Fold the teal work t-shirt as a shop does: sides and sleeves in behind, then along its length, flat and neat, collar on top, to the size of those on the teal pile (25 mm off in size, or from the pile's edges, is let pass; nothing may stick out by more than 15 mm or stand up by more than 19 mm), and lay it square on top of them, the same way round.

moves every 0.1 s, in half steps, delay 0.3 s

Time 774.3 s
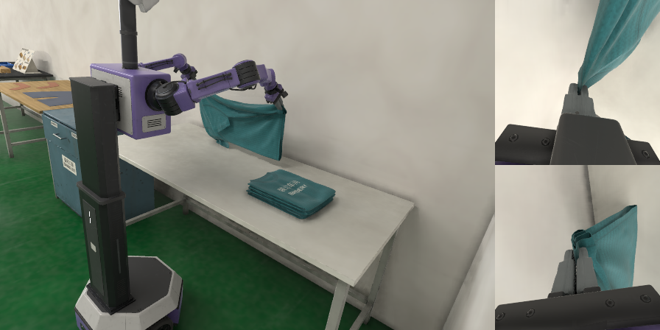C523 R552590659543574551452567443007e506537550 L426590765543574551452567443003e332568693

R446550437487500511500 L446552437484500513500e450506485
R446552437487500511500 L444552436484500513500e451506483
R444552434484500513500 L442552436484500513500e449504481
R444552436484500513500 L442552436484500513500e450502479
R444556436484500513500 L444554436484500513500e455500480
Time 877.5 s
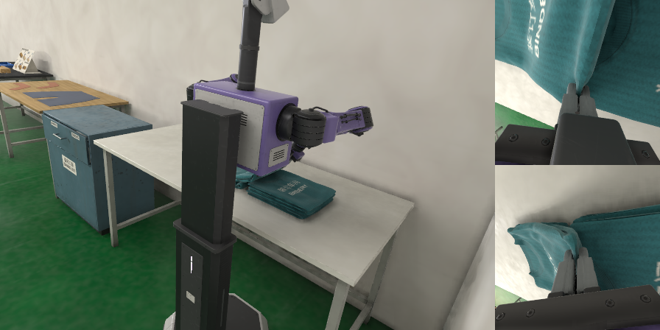C523 R561652619463587532565549442008e611566532 L529652584474594522570534437007e495560627

R455500524500488500500 L470500511500488500500 B500500479
R457500522500490500500 L470500511500490500500e472500512 B500500480
R457498522500490500500 L471500509500490500500e469500515 B500500481
R458500520502490500500 L471498509500490500500 B500500481
R460500521502490500500 L473498510500490502500 B500500482
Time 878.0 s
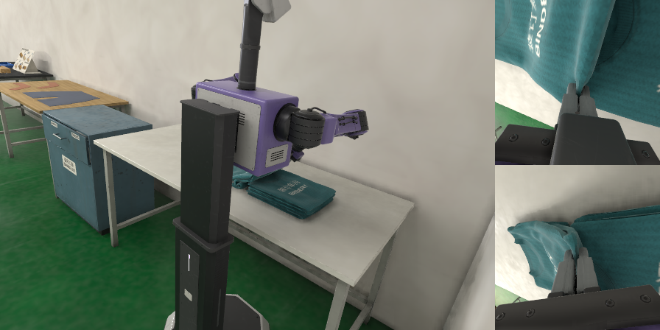C523 R560652619463587532565549443008e607569530 L528652584474594522571534438007e499559630

R462500519500490500500 L473500510501490502500 B500500483
R462498519500490500500 L475500508501490502500 B500500483
R465498518500492500500 L475500508500490500500 B500500484
R467500516500492500500e477516519 L478500507500492500500 B501500485
R467500516500492500500e477518517 L477500509500492500500 B501500486
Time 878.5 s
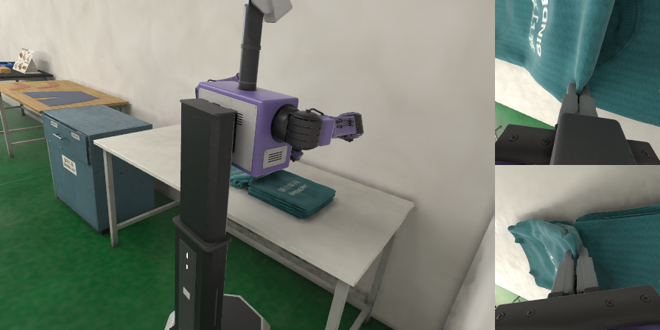C523 R559652620463587532566549443008e602571528 L528652584474594522571534438007e502558632

R469500517502492500500 L479500509500492500500 B500500486
R471500515502492500500 L480500507500492500500 B500500487
R472500514502494500500 L480498505500492500500e477504511 B500500488
R472498514500494500500 L482500506 B500500489
R474498514500494500500 L482500506500494500500 B500500490
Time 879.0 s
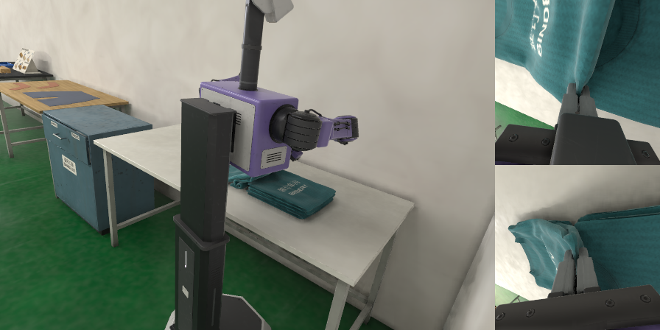C523 R558652620462587532566549444008e599574527 L527652584474594521571534439007e504558634

R474498512500494500500 L482500506502494500500 B500500491
R479500511500494500500 L484500504502494500500 B500500491
R479500509500494500500 L486500505500494502500 B500500492
R482500508 L489500503 B500500493
R483500508500496500500 L489500503500496500500 B500500494
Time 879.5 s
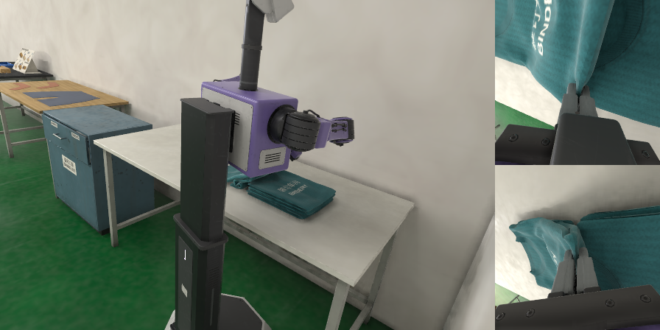C523 R557652621462587532567549444008e595576526 L526652585474594522572534439007e505558636

R485500509500496500500 L491500504500496500500 B500500495
R488500507 L491498504 B500500496
R488500505 L493498502500496500500
R489500503500498500500 L493500502 B500500498
R491500504 L494500500
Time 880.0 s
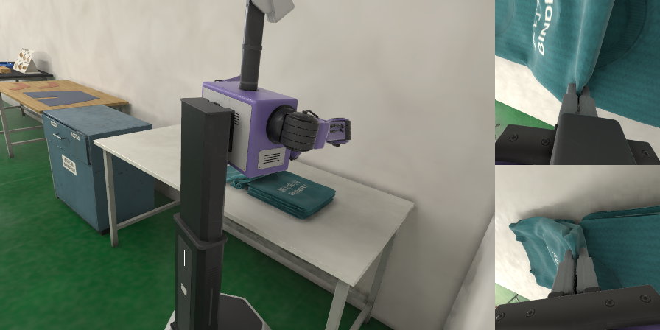C523 R556652621462587531567549445008e593577526 L526652585474594521572534440007e505558636

R493500502500498500500
L496500499502498500500
hold
hold
hold
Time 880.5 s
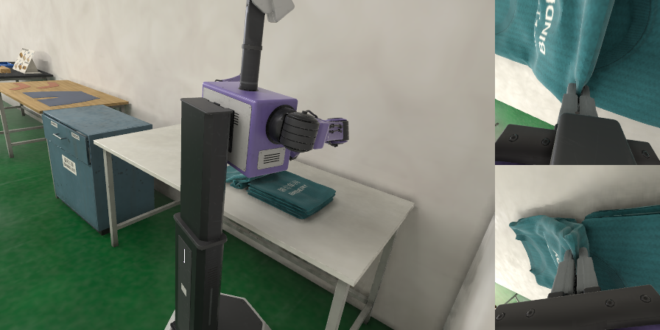C523 R555652622462587531568549445008e591577527 L525652585474594521573534441007e505558637

hold
R505500497 L505500497
R510500492 L510500492
R516500487 L514500487
R518500486 L516500485501500502500
R520500485 L518500484
